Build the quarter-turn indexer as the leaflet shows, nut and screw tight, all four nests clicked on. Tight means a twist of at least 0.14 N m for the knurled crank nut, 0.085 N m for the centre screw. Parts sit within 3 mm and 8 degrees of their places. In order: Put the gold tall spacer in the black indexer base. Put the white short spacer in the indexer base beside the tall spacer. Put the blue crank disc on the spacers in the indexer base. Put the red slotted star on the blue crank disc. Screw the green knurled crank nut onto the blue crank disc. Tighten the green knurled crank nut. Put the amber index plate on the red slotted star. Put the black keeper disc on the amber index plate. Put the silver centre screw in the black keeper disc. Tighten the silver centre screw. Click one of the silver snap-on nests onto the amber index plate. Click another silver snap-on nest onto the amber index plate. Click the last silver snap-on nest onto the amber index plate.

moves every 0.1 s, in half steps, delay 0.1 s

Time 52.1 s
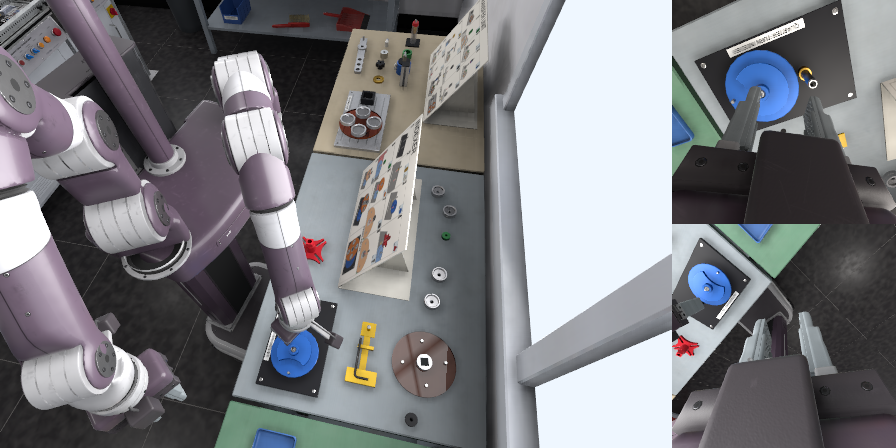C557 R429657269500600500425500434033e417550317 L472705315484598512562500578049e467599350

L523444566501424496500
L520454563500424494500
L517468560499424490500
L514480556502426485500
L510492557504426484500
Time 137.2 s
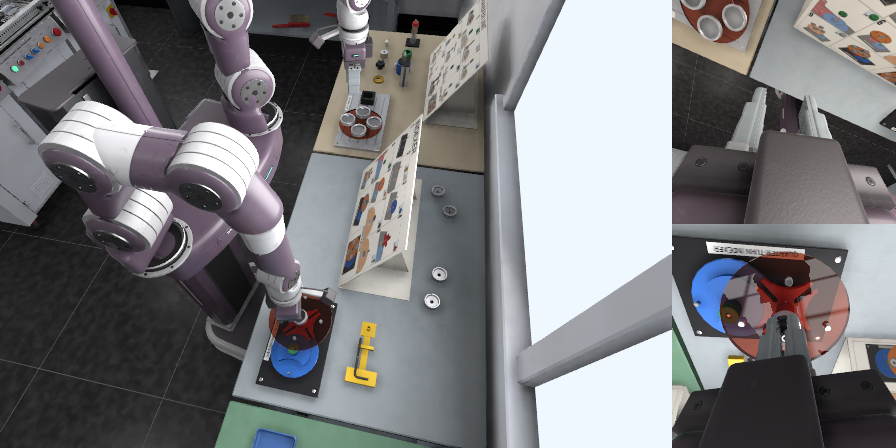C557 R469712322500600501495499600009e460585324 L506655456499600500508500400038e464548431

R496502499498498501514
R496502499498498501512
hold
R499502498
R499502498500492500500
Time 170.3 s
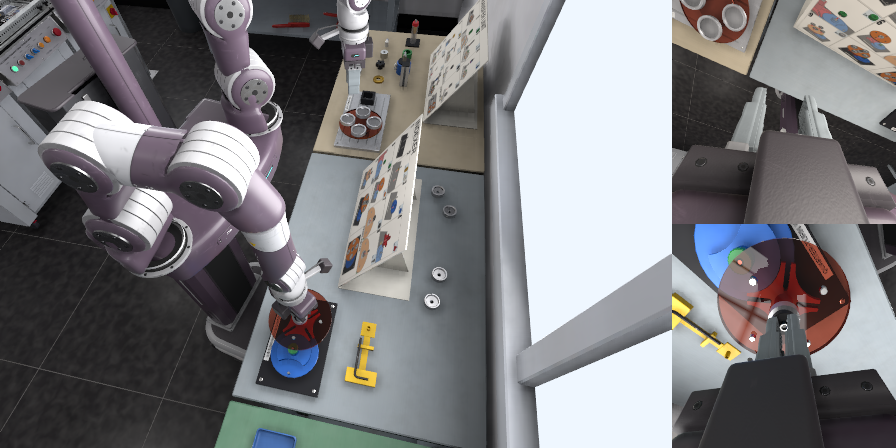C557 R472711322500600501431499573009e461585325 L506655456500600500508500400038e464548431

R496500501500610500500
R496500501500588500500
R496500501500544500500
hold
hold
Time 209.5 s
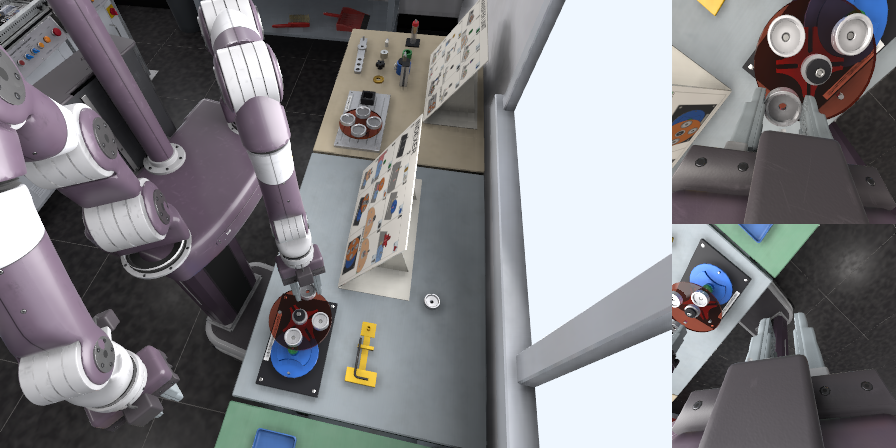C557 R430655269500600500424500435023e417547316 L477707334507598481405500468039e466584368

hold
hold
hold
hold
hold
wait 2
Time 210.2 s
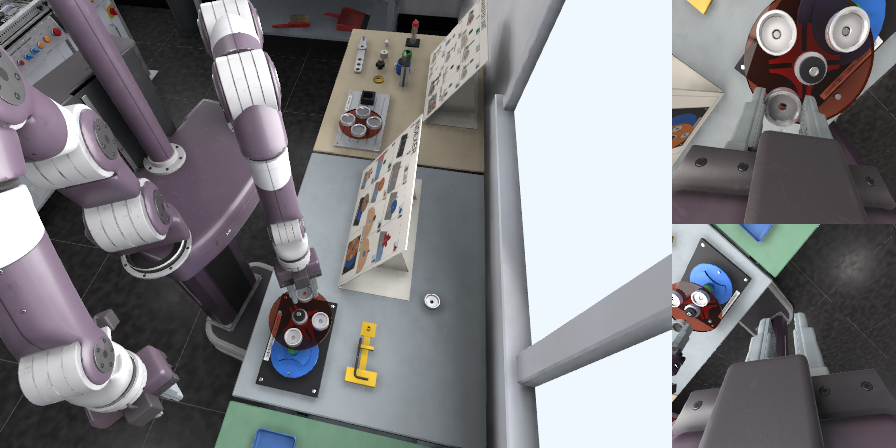C557 R430655270500600500424500435023e417547316 L476708333506598480405500468039e465586366

hold
Re500498500 L503514503e499516504
Re499498498 L504528505e500532508
Re499498498 L502528506e500532506
Re499498498 L501520504500502500500e499524504
Re499498498 L501516502e499520502
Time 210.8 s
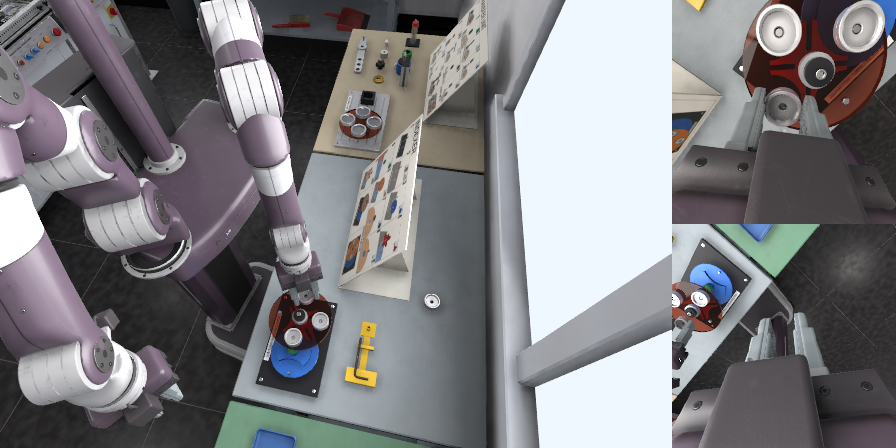C557 R430655270500600500424500435023e417547316 L476713334507598480405500468039e465591367

Re499498498 L501514502500500500500e499516502
hold
L500508500
hold
hold
L500506500500500500509
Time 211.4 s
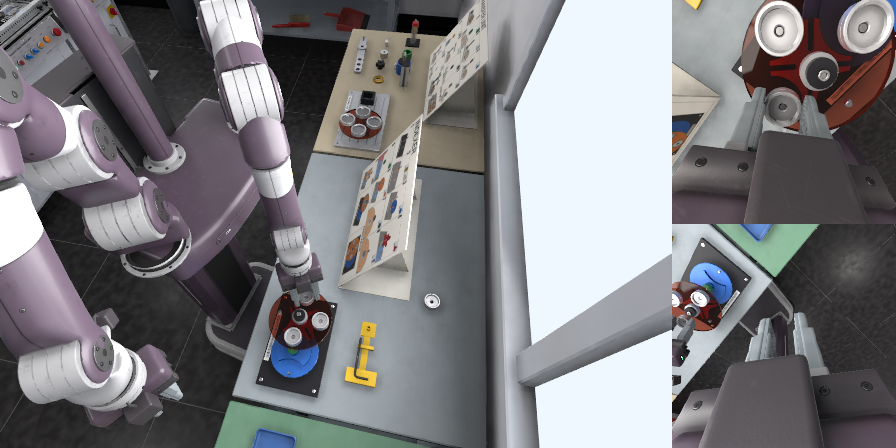C557 R429655270500600500424500435023e417546315 L476715334507598480405500469039e465594368

L500504500
L500500500500500500509
L501496502
L501494502
L501492502
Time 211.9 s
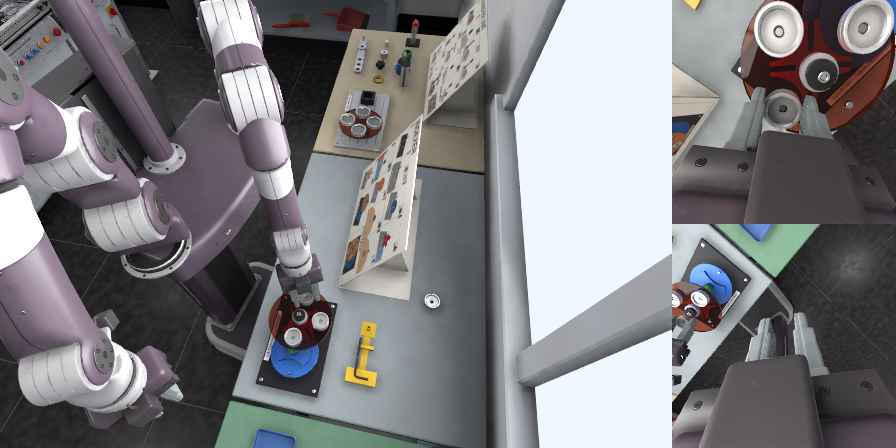C557 R430655269500600500424500435023e417546315 L476715334507598480405500469040e465594368

L501490502
L499490502
L499488502
L499488502
hold
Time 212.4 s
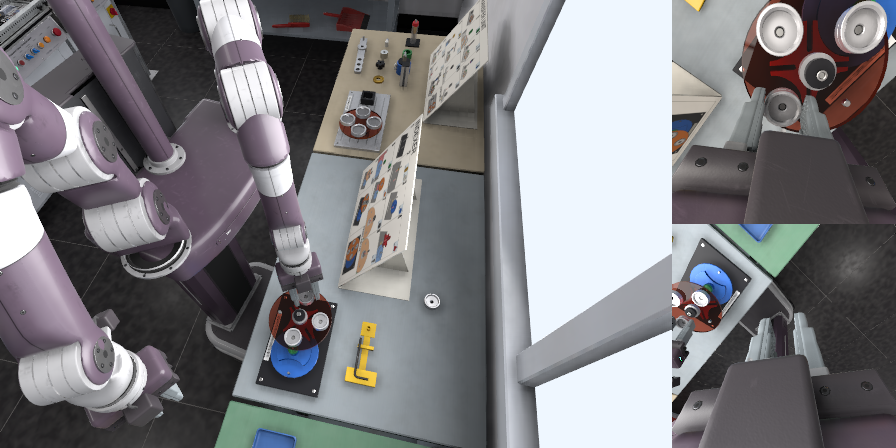C557 R430655270500600500424500435023e417546315 L477713334507598480405500469040e465592368

hold
hold
L501498502500500500515
L501498502500500500513
hold
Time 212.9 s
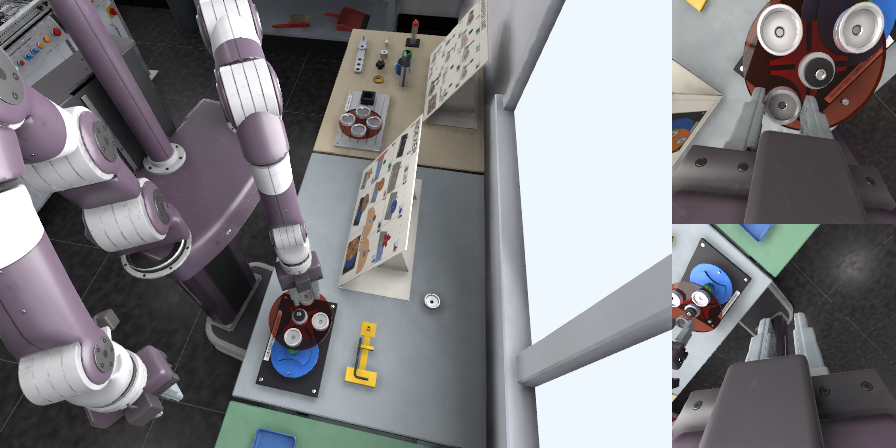C557 R430655270500600500424500435023e417546315 L477713334507598480405500469054e465591368

hold
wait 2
Re500502500 L514466498500500500504e509468495
L527432493502502501507e513444511
L549426482505502503500e522452521
L570438474507502504503
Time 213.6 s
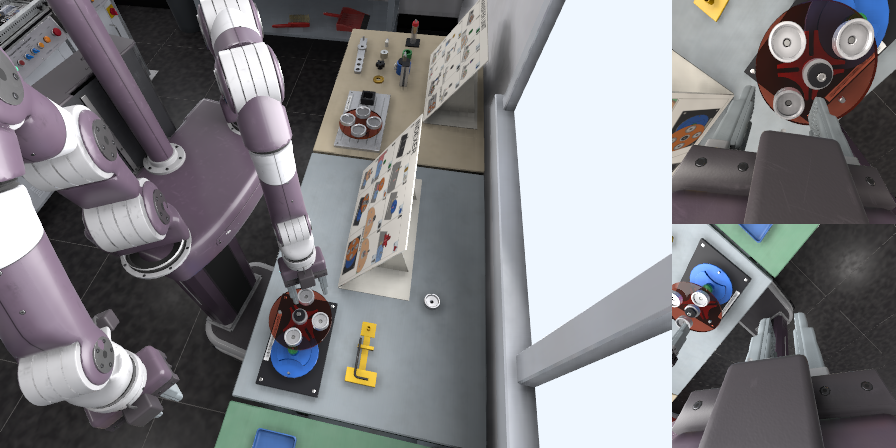C557 R430655269500600500424500435023e417546315 L480704332506598481405500469060e466585369

L584446473509502504500
L588450472509504502503
L592450472509508502500
L591454475506510500500
L594456478504512499500
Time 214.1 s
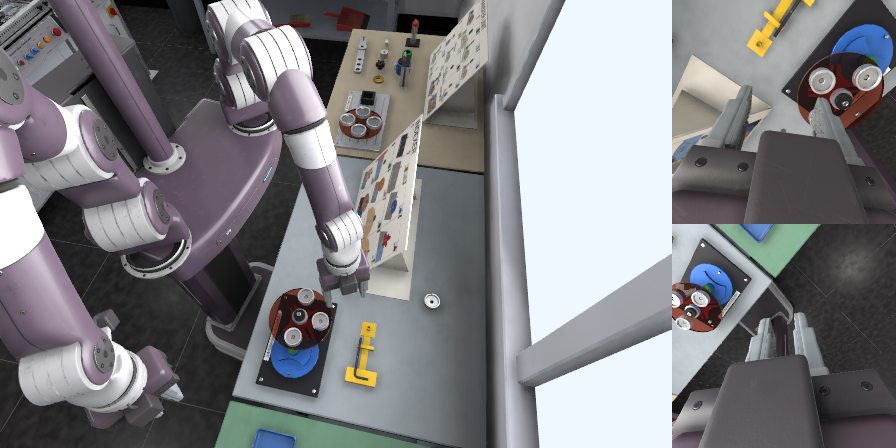C557 R430655269500600500424500435023e417546315 L503690325502599489404499474066e476581371

L594462480502514499500
L599472483500518500500
L600484487499520498500
L602502493501524498500
L601518497501526498500
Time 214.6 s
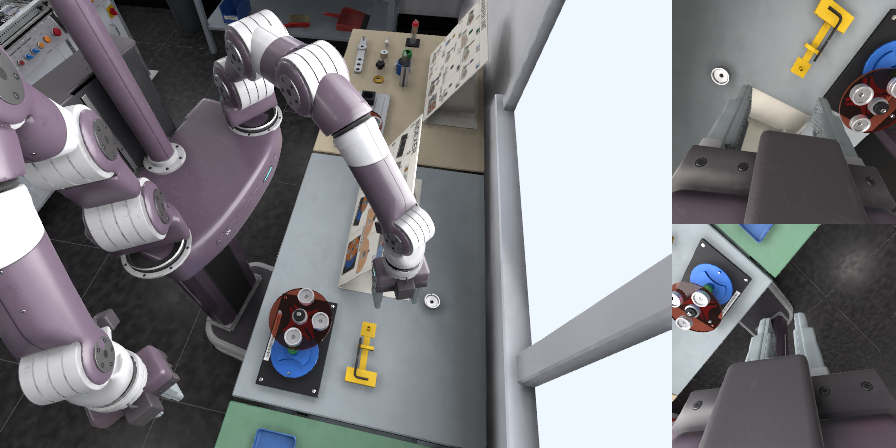C557 R430655270500600500424500435023e417546315 L529683320500600490401499489066e489587371

L593540507501526498500
L583556516499524498500
Re499502498 L566572529498518499500e548572508
L548582539493510498500e540558516
Re499502498 L531588545491504498500
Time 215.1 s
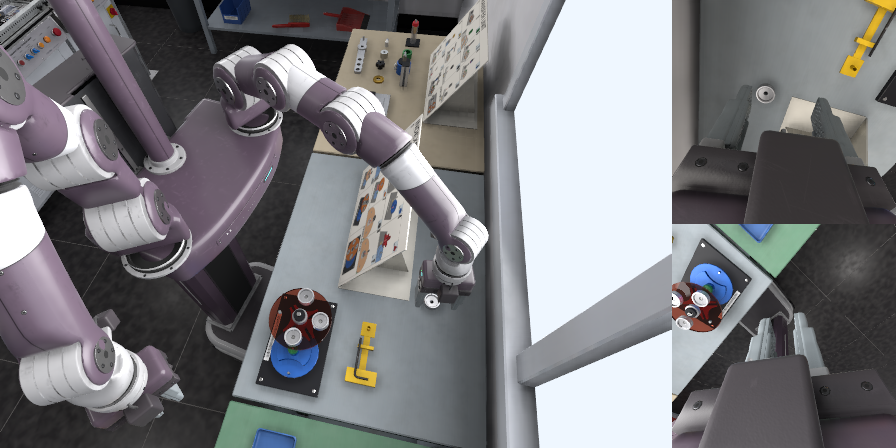C557 R430655270500600500424500435023e417546316 L550697324498600491400499510066e504607370

L522590548491502498500
L516590550491500498500
L514592550491498498500
L508562535493498498500
L502526516
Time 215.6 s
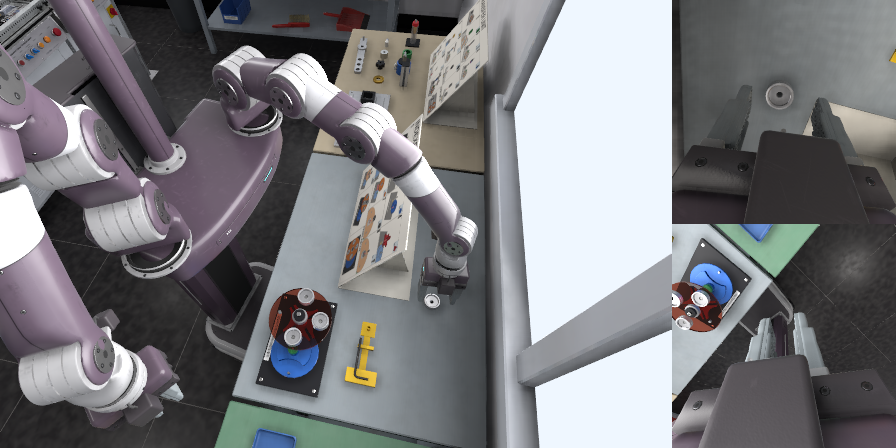C557 R430655270500600500424500435023e417547316 L556720336498599484401499511066e511621377

L497502505
hold
hold
hold
L501526502498500501493
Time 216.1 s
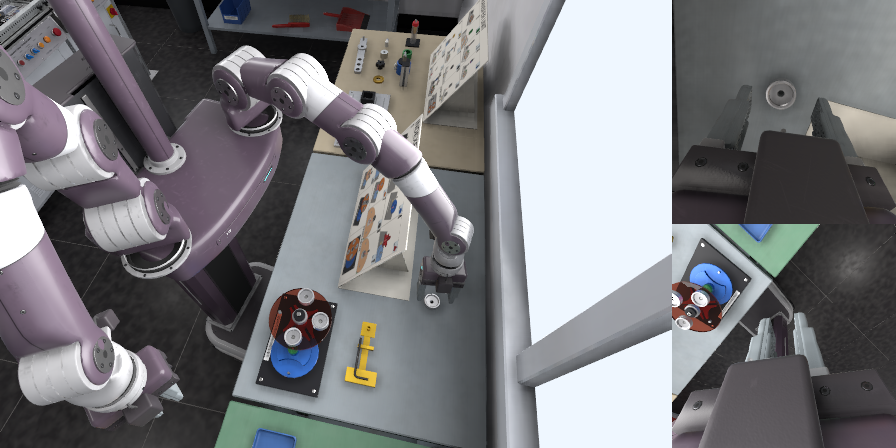C557 R430655270500600500424500435023e417547316 L556721337499599483401500510066e511623378

L502550501499500502487
L501556504
L499542502
L499524502
hold
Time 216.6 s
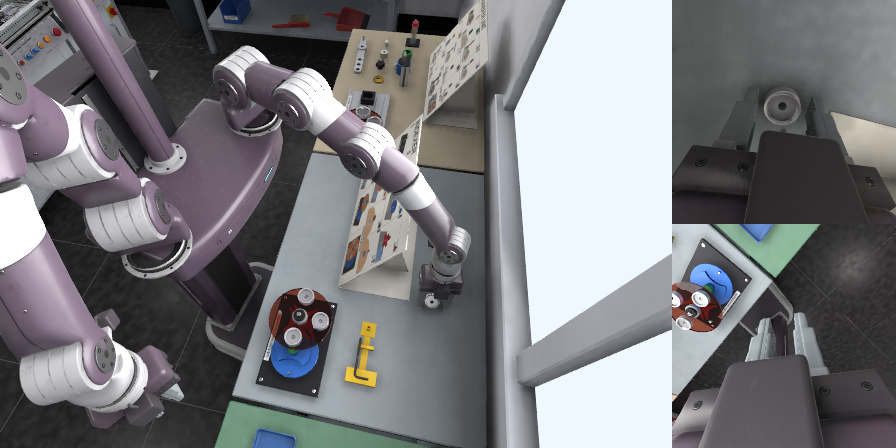C557 R430655270500600500424500435023e417547316 L556732337497598483401499511053e511634378

hold
L499498502499500498460
L499498502499500498460
L499498502500500500460
L498498501498500501490
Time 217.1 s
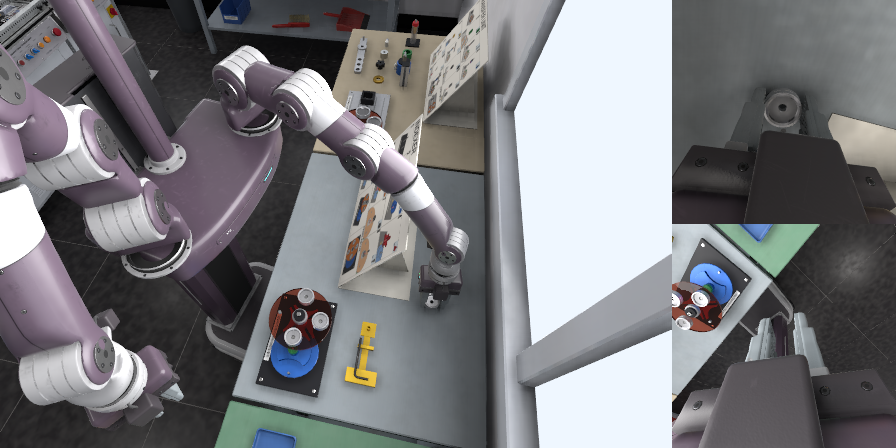C557 R430655270500600500424500435023e417547316 L556733337498598483401500510039e511635378

L499496502498500501490
L499486502500500500490
L499474502
L498458501
L499450502
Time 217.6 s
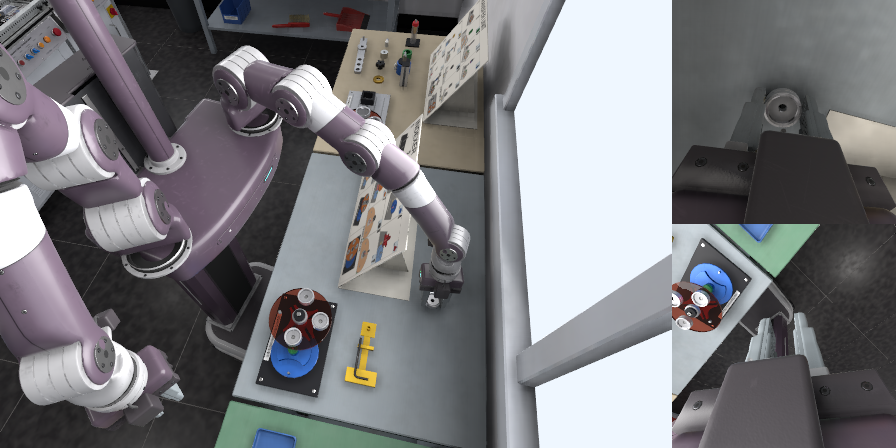C557 R430655270500600500424500435023e417547316 L556729337498598482401500510039e511632378

L499464502
L499486502
hold
hold
L473484470502516499500
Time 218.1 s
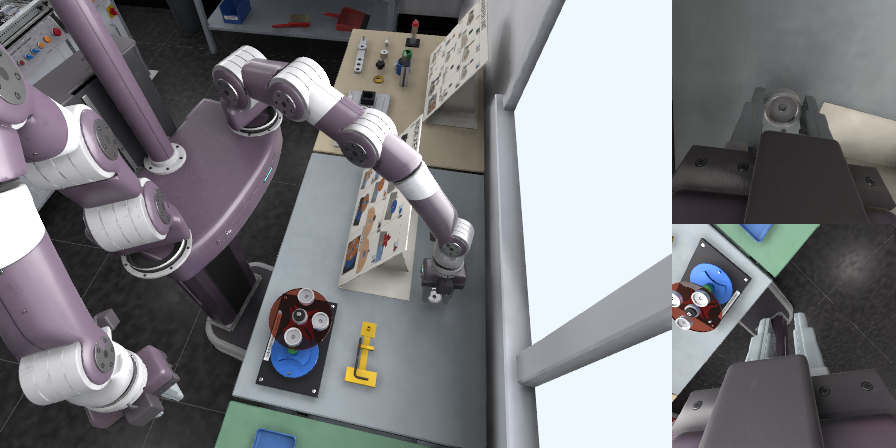C557 R430655270500600500424500435023e417547316 L556724337498598483401499510039e511626378

L446470438501530498500
L433462421503536497500
L433464421502538499500
L434464425502540501500
L430464428501538502500
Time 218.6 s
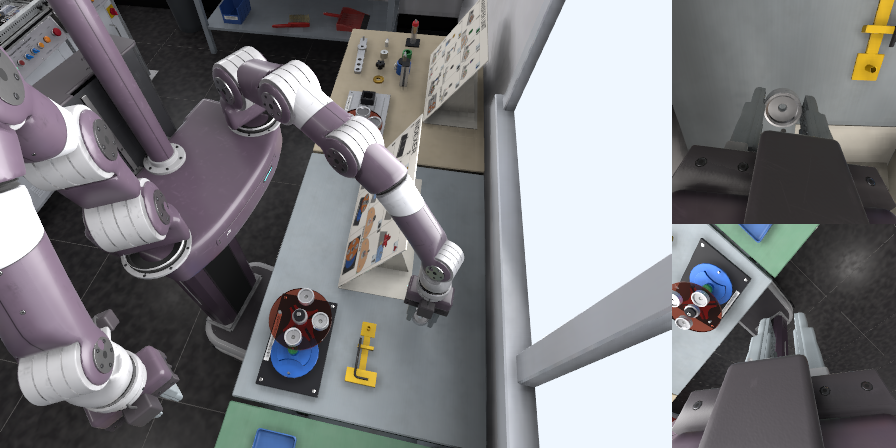C557 R429655269500600500424500435023e417546316 L543716320495599486407501537039e504622369

L424462434498538501500
L415458440494538502500
L406458451493538506500
L402456461494536508500
L396462477494536508500
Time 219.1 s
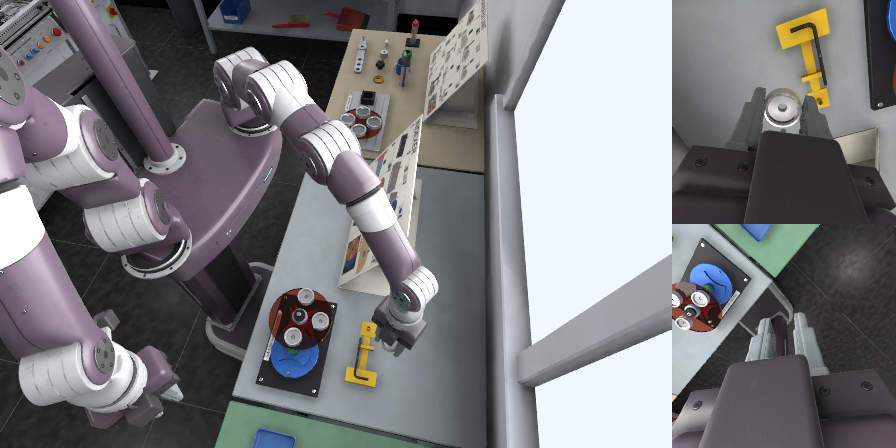C557 R430655270500600500424500435023e417546316 L521707304488598486426500567039e494615360

L390466493494538508500
L389474510494538508500
L387478521496538507500
L388484531500536506500
L390490537501536504500
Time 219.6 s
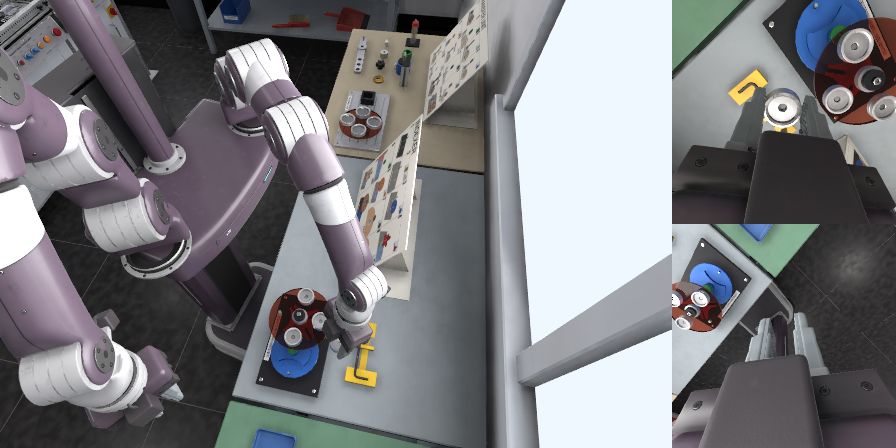C557 R430655270500600500424500435023e417546316 L493700303478597487452501588039e482601358

L391496543501536502500
L395500550500538500500
L406510557501538498500
L418522562503538495500
L440542568502536491500
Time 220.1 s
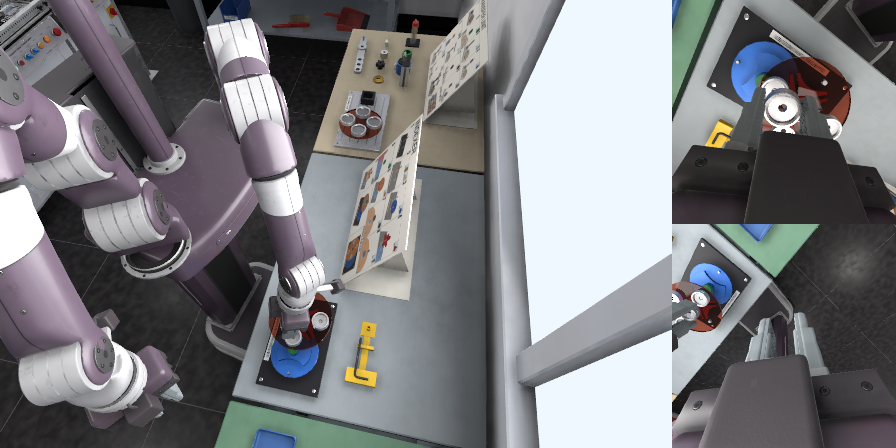C557 R430655270500600500424500435023e417547316 L464701316477597497488500599039e465591359

L461552569501532489500
L480536547500520492500
L495512518
L499500504
hold
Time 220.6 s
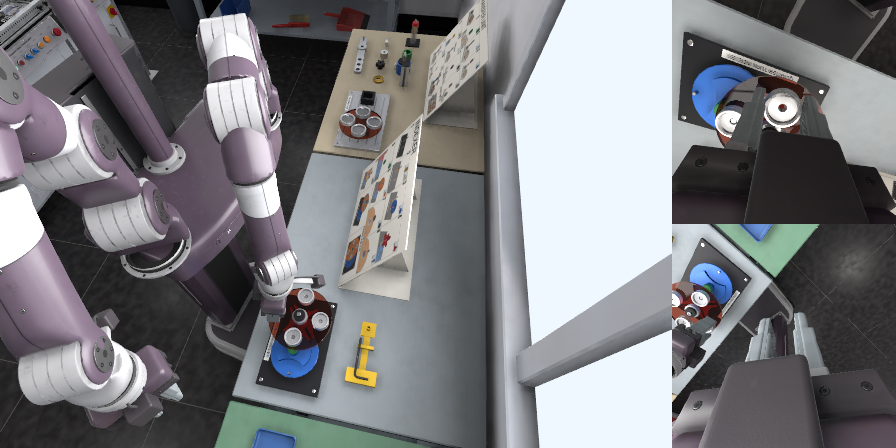C557 R430655270500600500424500435023e417546316 L459709325482598500503501600039e461592359

hold
L503510503502500499500
L504522505
L504524505
L501520502
L501518502
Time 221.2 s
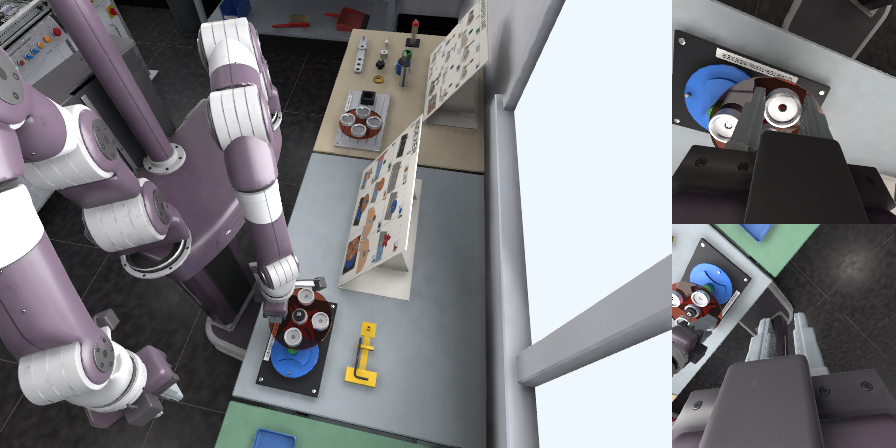C557 R430655270500600500424500435023e417547316 L459713326482598501503499600039e462595358

L499514502
L499508502
L501506504
hold
hold
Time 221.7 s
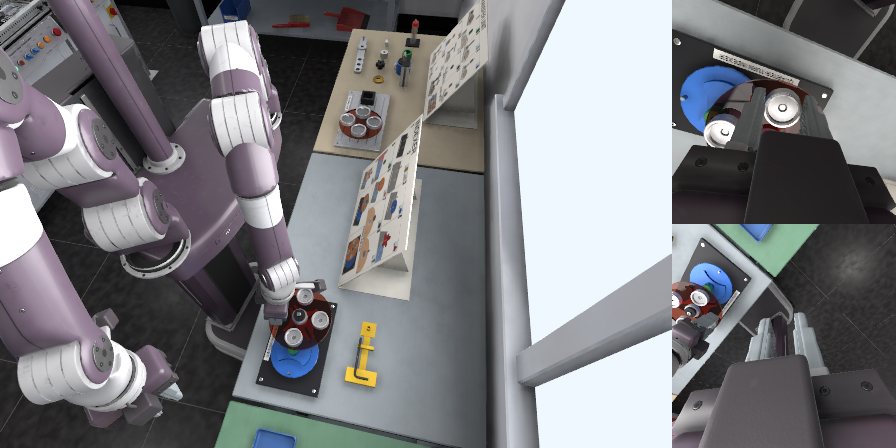C557 R429655270500600500424500435023e417546316 L459715326482598501503500600039e462598357

L501502502500500500509
hold
L501500502
L501496502500500500509
L501494502
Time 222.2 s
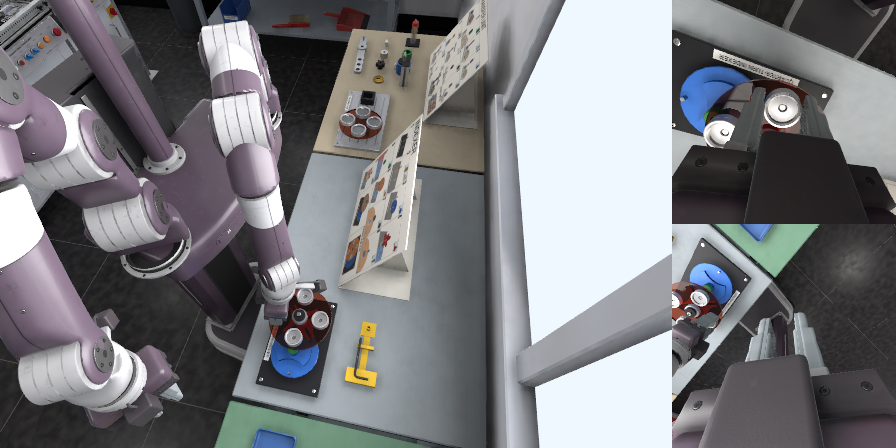C557 R429655270500600500424500435023e417547316 L459715326482598501503500600040e462598357

L501494502
L499492502500500500509
L499490502
L499488502
L501488502
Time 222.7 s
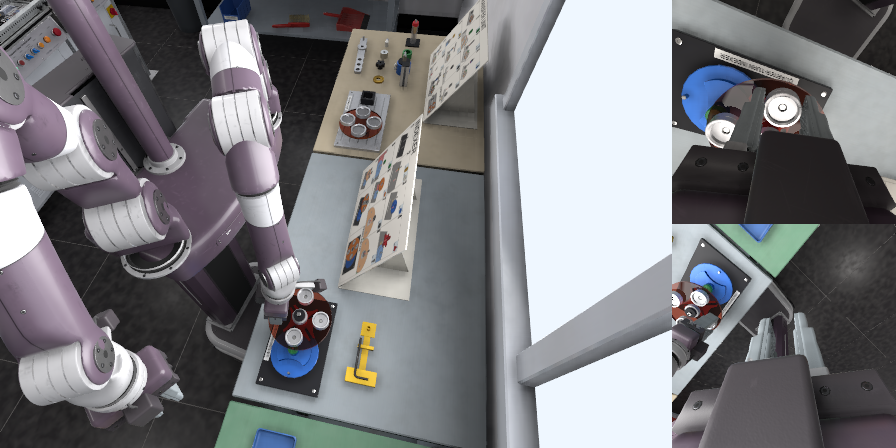C557 R430655270500600500424500435023e417547316 L459714326482598501503500600040e462597358

L501490502
hold
hold
hold
L499498502500500500514
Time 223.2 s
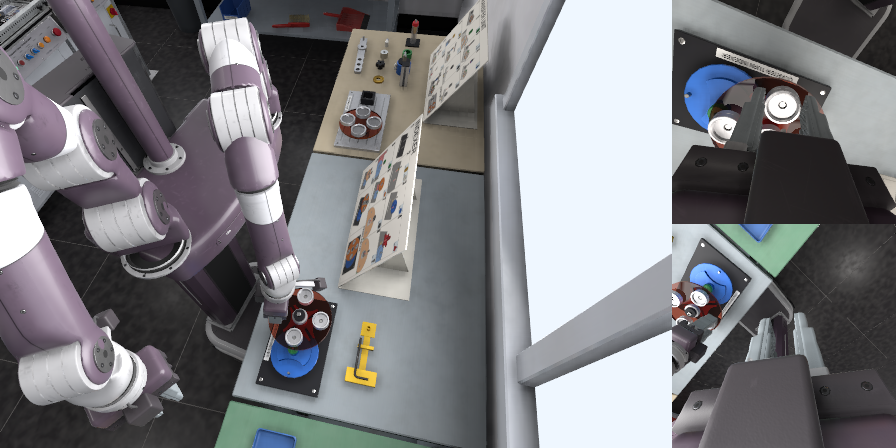C557 R430655270500600500424500435023e417546316 L459712326482598501503500600040e462595358

L499498502500500500513
hold
hold
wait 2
L508458514500500500517
L518416528
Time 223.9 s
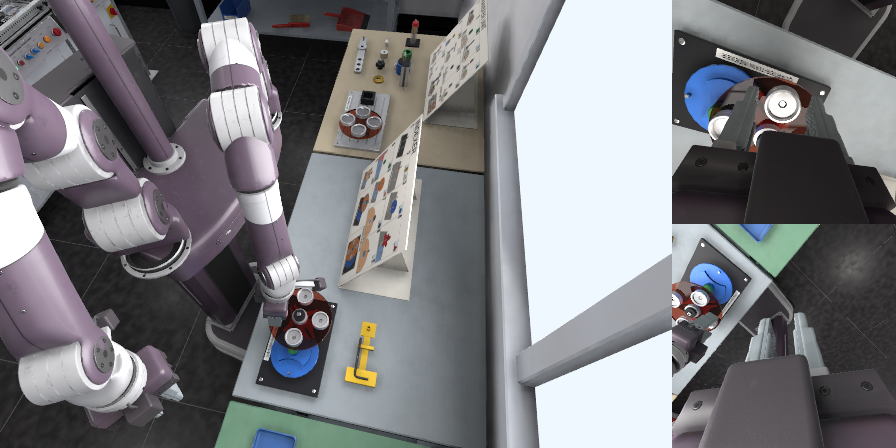C557 R430655270500600500424500435023e417546316 L459712326482598501503499600055e462595358

L532404547
L537422560
L527454544
L511482518
hold
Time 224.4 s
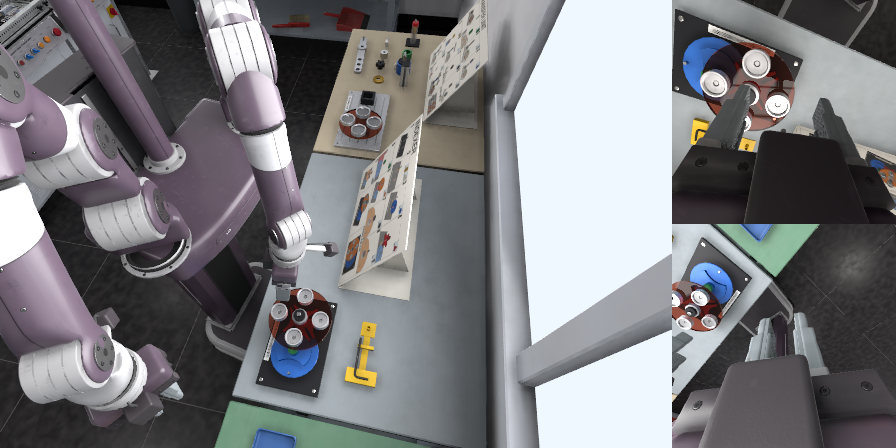C557 R430655270500600500424500435023e417547316 L466694336482598500503500600070e465578370

hold
hold
hold
hold
hold
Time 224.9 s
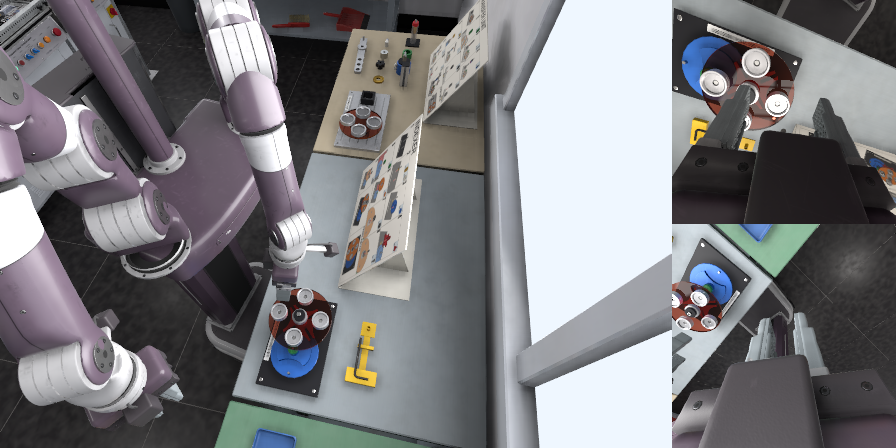C557 R430655270500600500424500435023e417547316 L466694336482598501503499600070e465578370

hold
hold
hold
hold
hold
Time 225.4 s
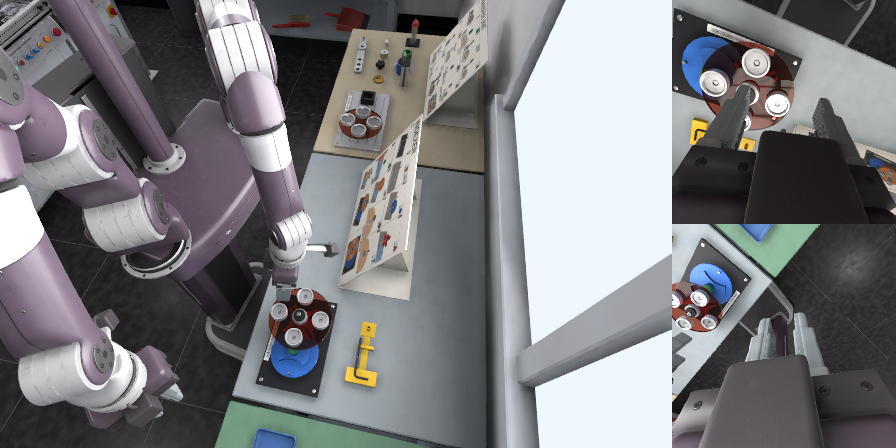C557 R430655270500600500424500435023e417547316 L466694336482598501503499600070e465578370

hold
hold
hold
hold
hold
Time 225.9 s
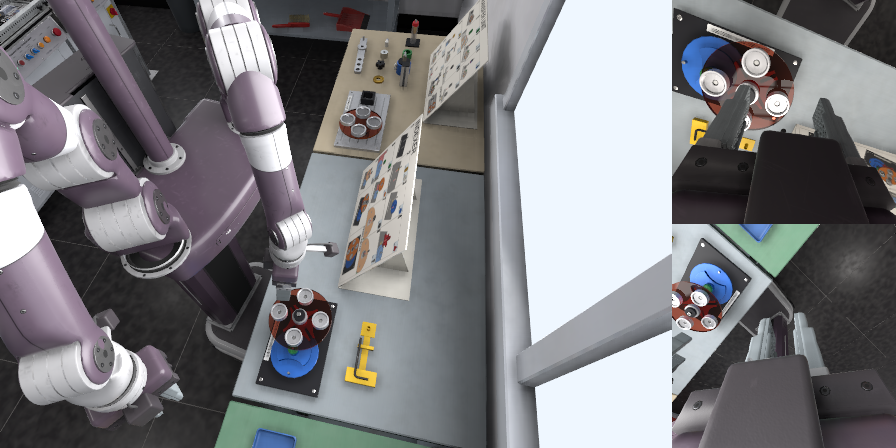C557 R430655270500600500424500435023e417547316 L466694336482598501503499600070e465578370

done
